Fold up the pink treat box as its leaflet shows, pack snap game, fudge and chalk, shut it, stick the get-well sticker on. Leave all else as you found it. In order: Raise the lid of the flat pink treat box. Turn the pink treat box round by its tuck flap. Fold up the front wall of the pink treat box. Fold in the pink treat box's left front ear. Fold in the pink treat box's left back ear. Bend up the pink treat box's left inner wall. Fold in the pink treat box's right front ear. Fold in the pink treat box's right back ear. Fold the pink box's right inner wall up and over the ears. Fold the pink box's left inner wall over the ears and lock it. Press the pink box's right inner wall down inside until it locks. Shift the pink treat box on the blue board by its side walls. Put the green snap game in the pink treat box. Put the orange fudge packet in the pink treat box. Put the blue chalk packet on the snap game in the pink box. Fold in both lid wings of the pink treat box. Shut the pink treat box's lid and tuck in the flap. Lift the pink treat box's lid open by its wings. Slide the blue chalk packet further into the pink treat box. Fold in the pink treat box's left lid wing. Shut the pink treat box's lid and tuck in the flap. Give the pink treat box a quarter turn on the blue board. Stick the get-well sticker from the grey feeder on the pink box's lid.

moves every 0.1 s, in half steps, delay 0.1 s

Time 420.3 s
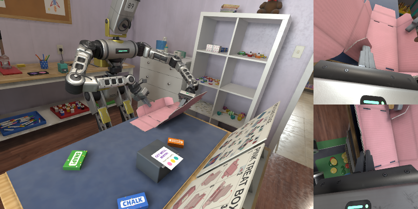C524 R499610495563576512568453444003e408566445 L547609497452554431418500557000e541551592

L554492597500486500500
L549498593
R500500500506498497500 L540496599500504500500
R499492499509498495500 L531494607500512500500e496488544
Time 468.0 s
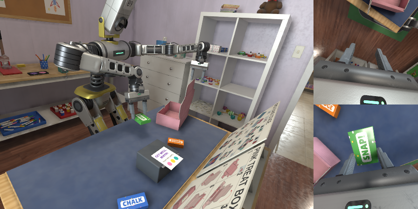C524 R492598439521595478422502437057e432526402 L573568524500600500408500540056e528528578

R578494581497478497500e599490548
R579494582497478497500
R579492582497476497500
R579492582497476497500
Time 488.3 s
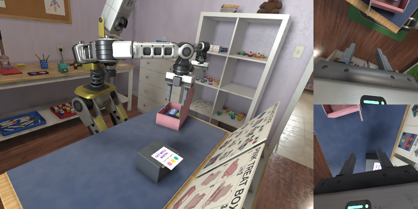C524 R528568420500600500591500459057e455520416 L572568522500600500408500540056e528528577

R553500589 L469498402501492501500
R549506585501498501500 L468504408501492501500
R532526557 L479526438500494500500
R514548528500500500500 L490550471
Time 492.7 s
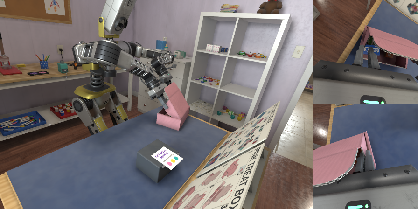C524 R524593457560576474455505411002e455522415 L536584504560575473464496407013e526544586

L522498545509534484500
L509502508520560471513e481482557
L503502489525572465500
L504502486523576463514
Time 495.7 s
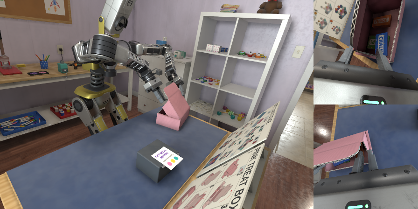C524 R515582458561576478464502407013e443515409 L544592497529563428431566530057e521533604

R501442459487430509500e398458470
R525436477487434509515e440466490
R541440501484432509500e483474505
R551448527484428509500e522480515
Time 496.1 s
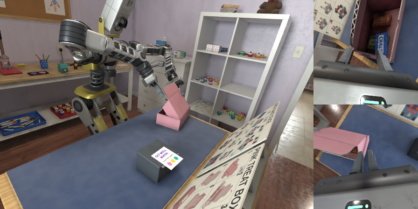C524 R516572450562579499508492401025e429509405 L544592497529563428431566530057e521533604

R555460553484424509500e552488526
R554478575482418510500
R550494589481414512505
R545506599481414512500
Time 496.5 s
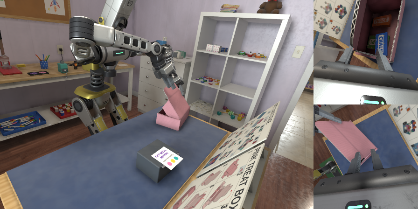C524 R528563462547585523566483427033e444507413 L544592497529563428431566530057e521533604

R529514584485430508505
R503518548490464498500
R483518517493490490500
R477516510495498488500
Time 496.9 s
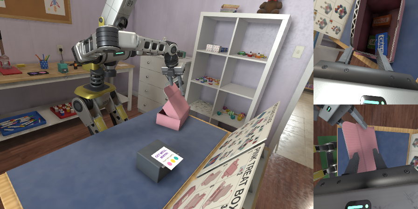C524 R533565476533589531589481459038e455510419 L544592497529563428431566530057e521533604

R478520509494500487500
R481522506494502484500
R484526506491500481500e486484496
R487528504490500480500e490482501
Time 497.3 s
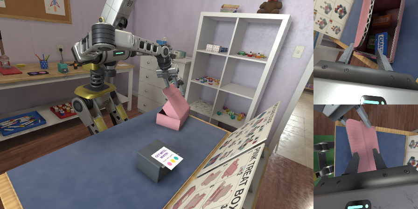C524 R528569478542586527587470461038e451509417 L544592497529563428432566530057e521533604

R491534502488500478500
R496536498490500477500
R502536496490500477500
R509534492488500478500
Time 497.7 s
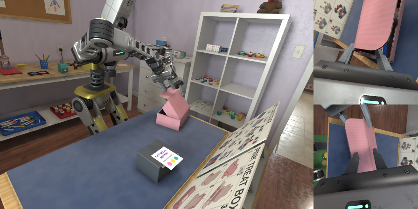C524 R526574480556580521581453464038e450506417 L544592497529563428431566530057e521533604

R516532491
R522526491504502510500e518500514
R526522493512502532500e520498517
R526516496516502542500e525526510
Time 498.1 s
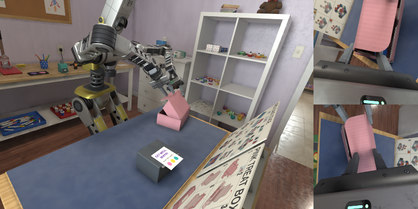C524 R528580479561577519578448465038e452509417 L544592497529563428431566530057e521533604

R523520498519500542494
R523518498514500528500
R520520501
R514516501503500503500
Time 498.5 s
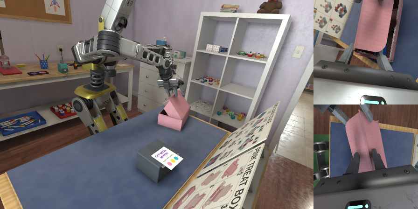C524 R532582478538588529588474461034e457515419 L545592497529563428431566530058e521533604

hold
hold
hold
hold
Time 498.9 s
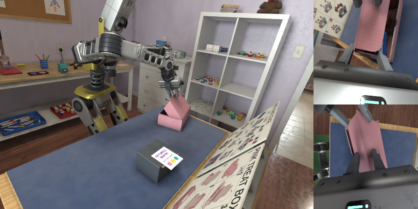C524 R533583478537588530589476461033e458516419 L545592497529563428431566530058e521533604

L496500498500502500523
hold
hold
hold
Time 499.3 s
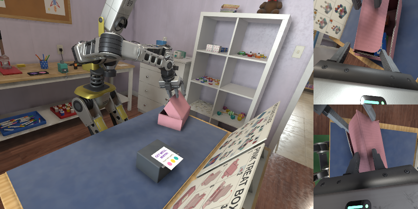C524 R533583478537588530589476461033e458516419 L544592497529563428431566530081e521533604

L498494507
L488474532e483474532
R503510500497500497500 L481454554
R497518503492502485500 L477446564
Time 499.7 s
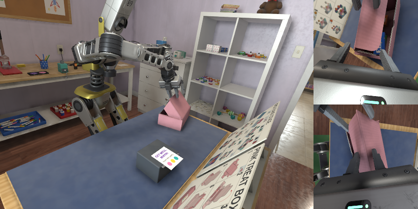C524 R533583478537588530589476460033e458516419 L543590500529563428431566530081e520531607

R490526504489502475500 L479454554
R486528505487500474500 L487474530
R487528504487500474500 L497492508
R487530504487500474500
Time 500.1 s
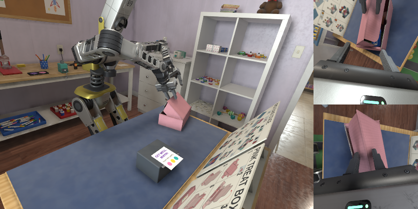C524 R531587479550583524584461462033e457513420 L539580511529563428431566530081e512526619

R489528502489500472500
R491528502487500471500e504548486
R491524502491500481500
R486526505504500513500
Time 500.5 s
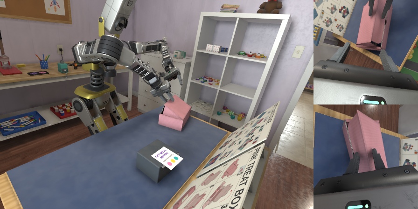C524 R529592480567573517573441467035e457519418 L539580511529563428431566530081e512526619

R480530507515500540515
R474538510519500545500
R480540507516500536508
R478554509511500530500e517498519
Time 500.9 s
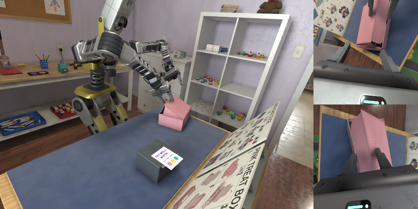C524 R527593481557579521580453464052e457515419 L538580511529563428431566530081e512526619

R481564506
R480578507
R477588507
R474590510504498526506
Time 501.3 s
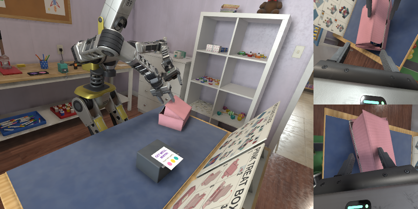C524 R527594482555580524581456462063e458514420 L538580511529563428431566530081e512526619

R504504499500500503510e500498500
Re500492503
R504506502502498509497 L501500499
hold
